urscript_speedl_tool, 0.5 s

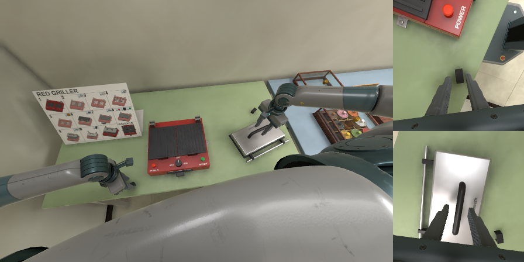R 341 698 401, 0 100 0, -44 0 90, 44. L -315 726 129, 0 100 0, 59 0 -81, 34. Base. Camera 780, 0 87 49, 100 0 0

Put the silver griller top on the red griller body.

speedl(in_tool([0.002, 0.001, 0.013, 0.00, 0.00, 0.00]), a=5) # right
rq_move(246) # right
speedl(in_tool([0.000, 0.000, 0.000, 0.00, 0.00, 0.00]), a=5) # left
rq_move(188) # left
set_base([0.000, 0.000, 0.000])
